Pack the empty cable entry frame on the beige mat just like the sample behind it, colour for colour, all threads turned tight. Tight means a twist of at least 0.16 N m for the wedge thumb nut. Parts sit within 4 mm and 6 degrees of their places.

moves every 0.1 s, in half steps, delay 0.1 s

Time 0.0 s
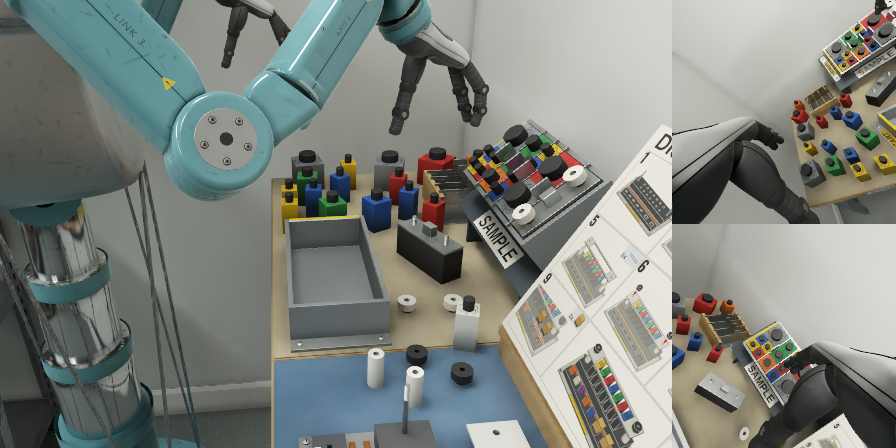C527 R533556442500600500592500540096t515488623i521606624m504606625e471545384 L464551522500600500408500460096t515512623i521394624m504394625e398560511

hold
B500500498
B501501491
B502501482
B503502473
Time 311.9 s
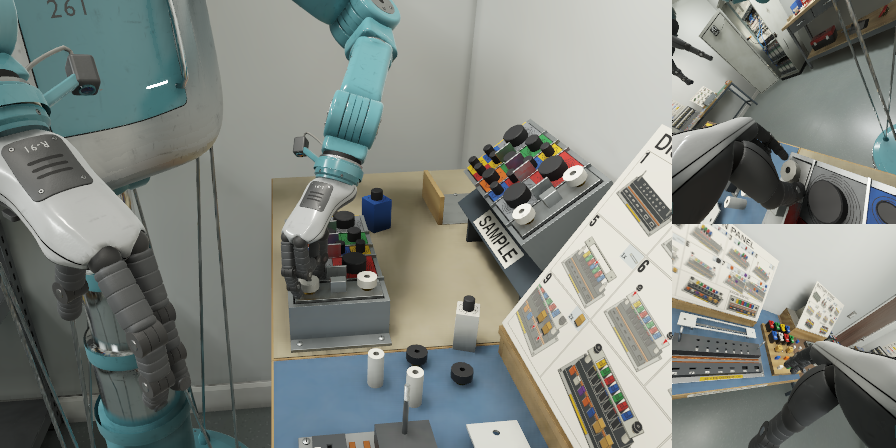C527 R464556327500600500577500436096t515488623i521606624m504606625e384545356 L490603417500600500546500589025t516481624i515426625m506457569e512533505

L500462500m500499503
L498436505
L491418516
L483412528
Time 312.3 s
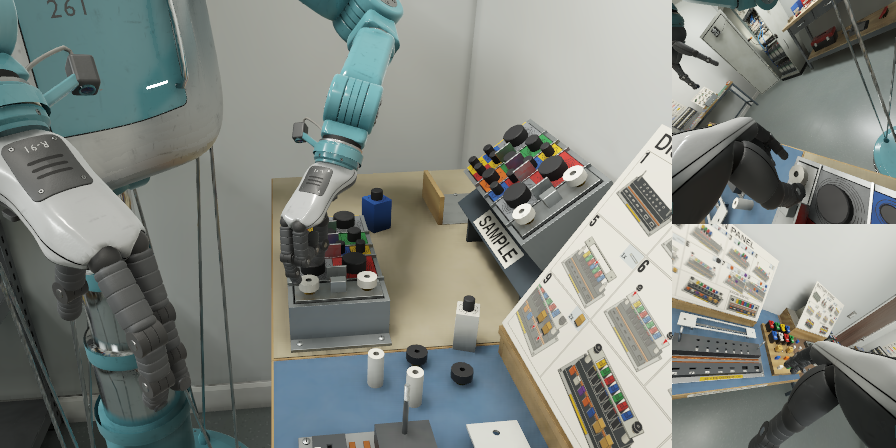C527 R464556327500600500577500436096t515488623i521606624m504606625e384545356 L490596417500600500546500589025t515481624i515425625m506456574e513530506

L475416540
L469420546
L469422546
L472432543
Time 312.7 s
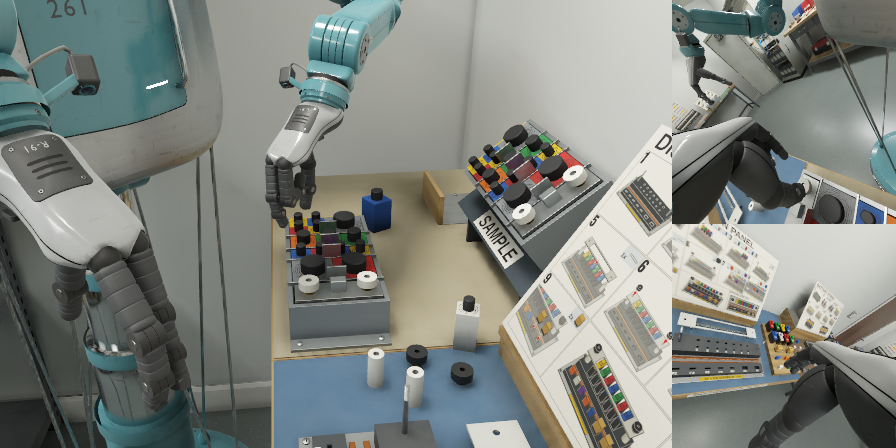C527 R464556327500600500577500436096t515488623i521606624m504606625e384545356 L484576426500600499546500589025t515481624i515425625m506456574e516521517

L477446535
L484466521
L495486508
hold
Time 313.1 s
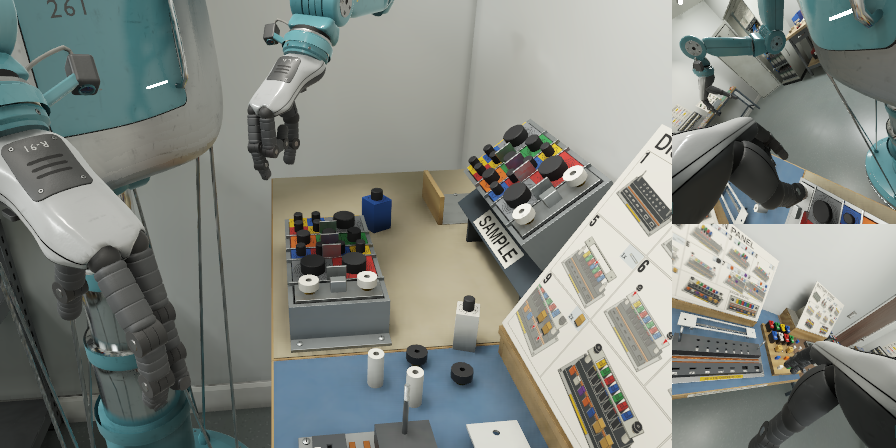C527 R464556327500600500577500436096t515488623i521606624m504606625e384545356 L480566432500600500546500589025t515481624i515425625m506456574e517517520

hold
L500500500
hold
hold
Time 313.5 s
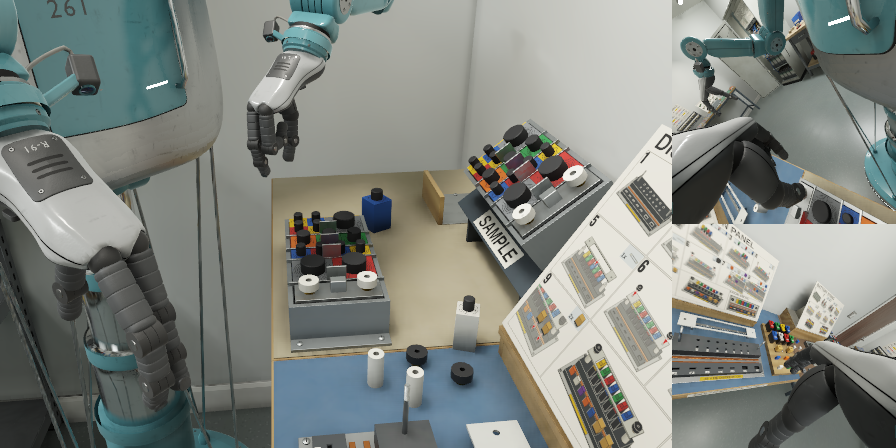C527 R464556327500600500577500436096t515488623i521606624m504606625e384545356 L480566433500600500546500589025t515481624i515425625m506456574e517517521

hold
hold
hold
hold
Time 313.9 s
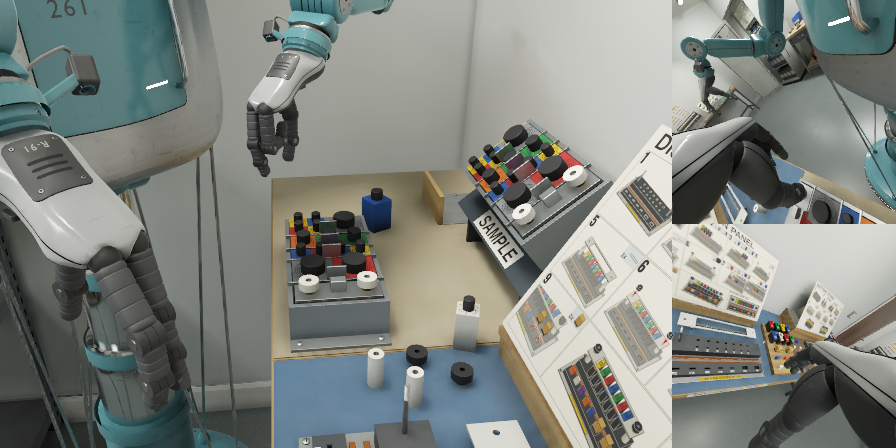C527 R464556327500600500577500436096t515488623i521606624m504606625e384545356 L480566433500600500546500589025t515481624i515425625m506456574e517517521

hold
hold
hold
hold
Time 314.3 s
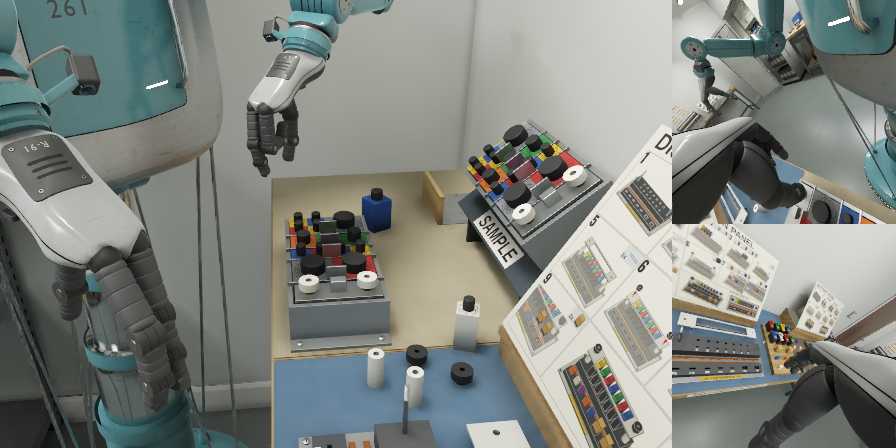C527 R464556327500600500577500436096t515488623i521606624m504606625e384545356 L480566433500600500546500589025t515481624i515425625m506456574e517517521

done
